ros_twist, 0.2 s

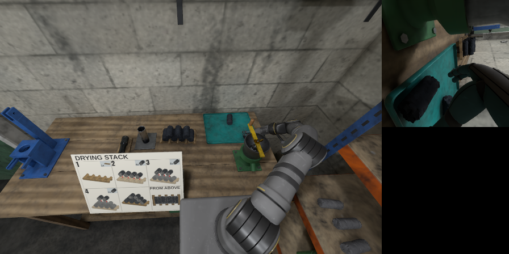R 540 -241 64, 59 5 -80, -7 100 1, 81, tips 13 -18 99, 18 97 100, 3 97 101. Base. Head -3 50. Camera 17 154 762, 64 -3 -77, -5 -100 0

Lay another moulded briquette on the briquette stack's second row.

twist: {linear: {x: 0.000, y: 0.000, z: 0.000}, angular: {x: 0.00, y: 0.00, z: 0.00}}
gripper: {position: 0.081}
thumb: {thumb_x: 0.000, thumb_y: 0.000, thumb_z: 0.000}
index: {index_x: 0.000, index_y: 0.000, index_z: 0.000}
middle: {middle_x: 0.000, middle_y: 0.000, middle_z: 0.000}
cmd_vel: {linear: {x: 0.000, y: 0.000}, angular: {z: 0.00}}
head: {pan: 0.00, tilt: 0.00}
